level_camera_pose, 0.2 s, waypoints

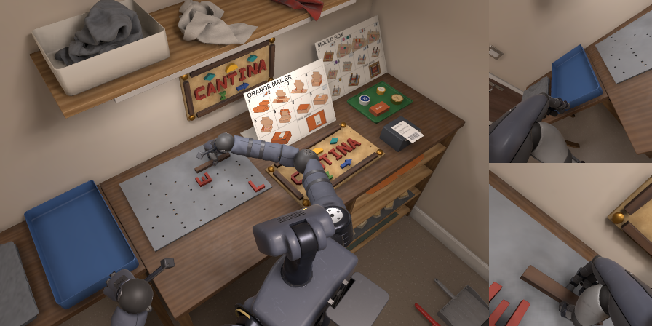R -170 1216 1043, 0 100 0, -54 0 84, 7, tips 15 30 124, 16 62 125, 7 44 72, -10 41 64, -21 39 57. L -325 994 385, 0 100 0, 74 0 -67, 96, tips 15 12 123, 21 -106 124, 4 -106 125, -13 -107 122, -28 -104 102. Base. Camera 1246, -2 76 65, 100 3 0
R457804511500600500446500584007t500500500i500500500m500500500r500500500l500500500 L419748346500600500574500433096t500500500i500500500m500500500r500500500l500500500 B500500500

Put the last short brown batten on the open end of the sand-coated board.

R460797511500600500445500584000t502519493i502484494m500500495r500500496l501501497 L419749346500600500574500433096
